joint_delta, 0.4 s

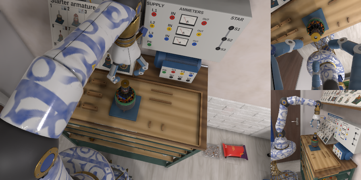R joints -1 7 -12 89 1 85 134, 453 -67 301, 0 0 -100, -82 -58 0, 59, tips 0 -38 139, 32 18 139, -32 19 139. Torso joints 505. Base. Camera 120 -158 797, 48 7 -87, 22 -97 4

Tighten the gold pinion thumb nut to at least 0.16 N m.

done
